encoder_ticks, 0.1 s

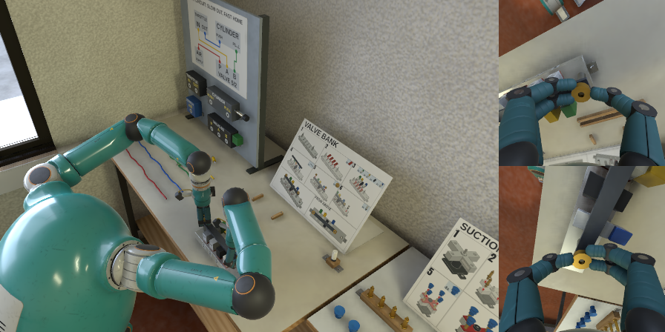R joints 83 110 -41 137 -70 89 -136, 343 -327 83, 1 -5 -100, 99 17 0, 17, tips 0 -19 130, 12 13 130, -12 17 131. L joints 132 24 -78 91 -75 88 145, 396 -126 82, 0 -1 -100, 65 76 0, 18, tips 0 19 129, 12 -15 131, -12 -17 131. Torso joints 378. Base. Camera -255 -853 1048, 61 50 -61, 64 -77 1
2988,3304,1580,3603,1251,3057,498,17,0,-19,130,12,13,130,-12,17,131,3548,2317,1165,3080,1192,3046,3694,18,0,19,129,12,-15,131,-12,-17,131,378,0,0,2048

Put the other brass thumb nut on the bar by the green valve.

2977,3290,1591,3592,1255,3073,805,2,0,-12,127,12,10,129,-12,10,128,3527,2312,1190,3079,1173,3067,3380,3,0,15,127,12,-12,129,-12,-12,128,378,0,0,2048
